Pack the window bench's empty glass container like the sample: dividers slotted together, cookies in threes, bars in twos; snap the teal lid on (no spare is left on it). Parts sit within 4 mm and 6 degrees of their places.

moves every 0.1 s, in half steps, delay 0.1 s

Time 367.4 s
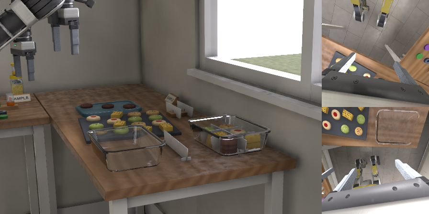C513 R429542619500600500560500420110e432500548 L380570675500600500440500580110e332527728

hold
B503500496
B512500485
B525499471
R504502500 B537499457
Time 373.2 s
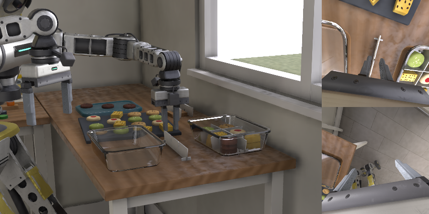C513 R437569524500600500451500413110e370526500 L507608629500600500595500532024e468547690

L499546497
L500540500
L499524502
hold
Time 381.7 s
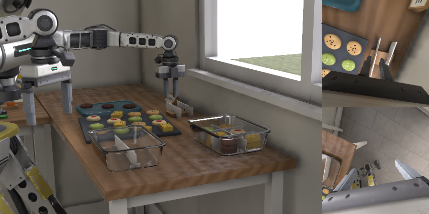C513 R437569524500600500451500413110e370526500 L508605737500600500593500537024e437542743

L505512493
L501504496500498500500
hold
hold
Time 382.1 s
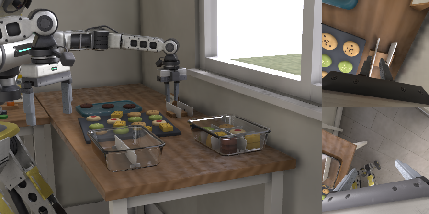C513 R437569524500600500451500413110e370526500 L509607736500600500593500537024e438543742

hold
L498514499
L497528497
L497536497500498500500
L498532499
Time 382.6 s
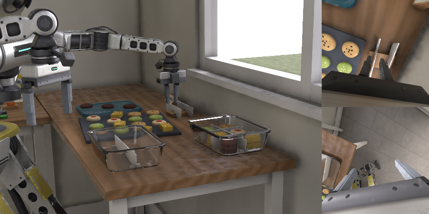C513 R437569524500600500451500413110e370526500 L508610736500600500593500538024e438544742

L500520500
hold
hold
L500500500501500498497
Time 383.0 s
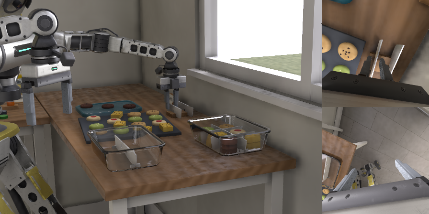C513 R437569524500600500451500413110e370526500 L508614736500600500592500538024e438545742

hold
L500500500500500500497
hold
L500500500500500500497
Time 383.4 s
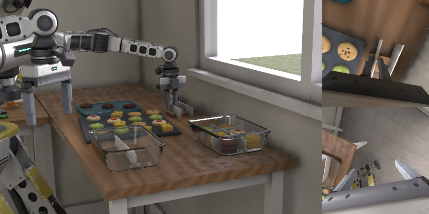C513 R437569524500600500451500413110e370526500 L508614736500600500592500538018e438545742

hold
L500500500500500500497
L500500500
L500500500500500500497
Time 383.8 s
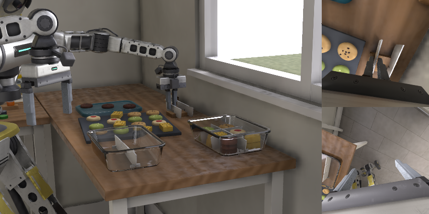C513 R437569524500600500451500413110e370526500 L508614736500600500592500538012e438545742

hold
L500500500500500500497
hold
L500500500500500500497
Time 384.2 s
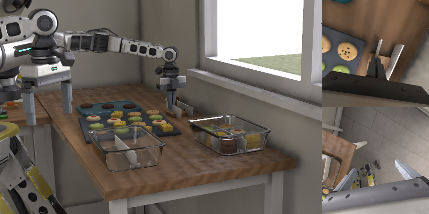C513 R437569524500600500451500413110e370526500 L508614736500600500592500538003e438545742

hold
hold
L500470500500500500507
L500438500
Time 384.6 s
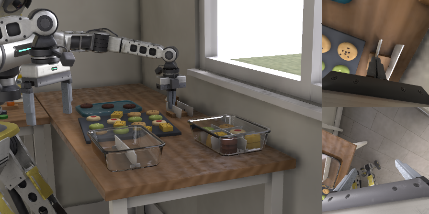C513 R437569524500600500451500413110e370526500 L508612736500600500592500538002e437545743

L498414493
L496410483
L491430468499492502500
L487458452499482502500
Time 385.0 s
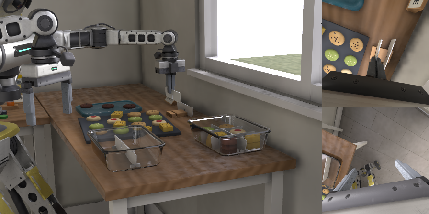C513 R437569524500600500451500413110e370526500 L507594732500600500591500540002e436541744

Re502500501 L481482430500474500500e497490501
L476492409500470500500e501492498
L472498398497468501500e509496495
L472500396497466501500
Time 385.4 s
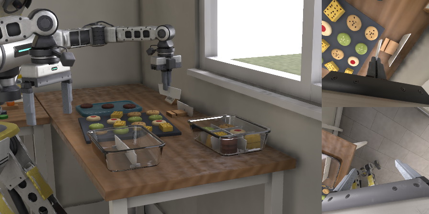C513 R437569524500600500451500413110e370526500 L502592714500600500581500559002e436539743

L472500396500466500500
L472500396500466500500
L472500396497466501500
L472500396497466501500
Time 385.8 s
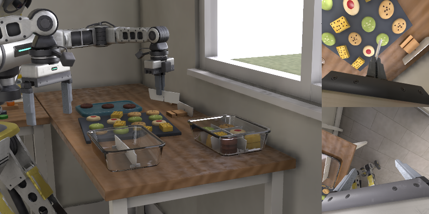C513 R437569524500600500451500413110e370526500 L496592691500600500564500577002e442540739

Re500502500 L470500396499466502500e541496462
L471500394500466500500
L473498395500466500500
L472498396498466499500
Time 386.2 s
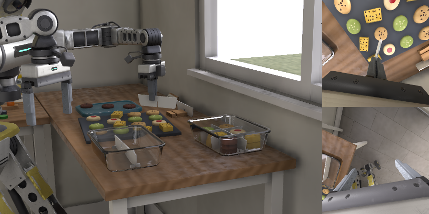C513 R437569524500600500451500413110e370526500 L490591668500600500542500591002e452540729

L472500396497466501500
L472500396499466502500e544498432
L472500396500464500500e543494424
L472500396500464500500e538496420
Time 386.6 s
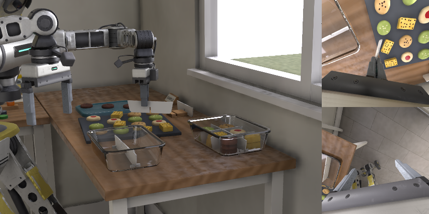C513 R437569524500600500451500413110e370526500 L484591646500600500518500598002e461539714

L472500396498466499500e533498416
L472498396498466499500e527498412
L470498396498466499500e522498407
L470500396500468500500
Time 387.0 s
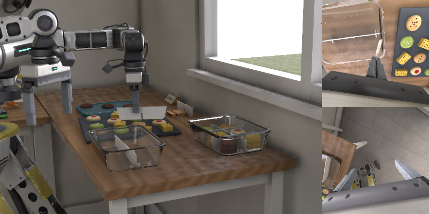C513 R437569524500600500451500413110e370526500 L478591623500600500492500600002e467539695

L473500399500468500500
L474500404498468499500
L478500420498472499500
L484502438500478500500
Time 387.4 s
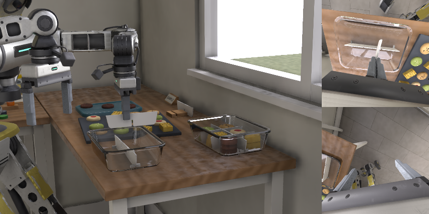C513 R437569524500600500451500413110e370526500 L472591603500600500470500595002e468539675

L485508445500486500500
L486514447498496499500
L494518467e495500470
L503518493e498502493
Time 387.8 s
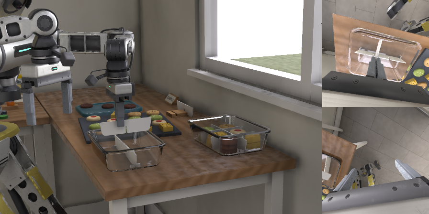C513 R437569524500600500451500413110e370526500 L470594593500600500465500593002e467540665

L505510504
hold
hold
L500500500
hold
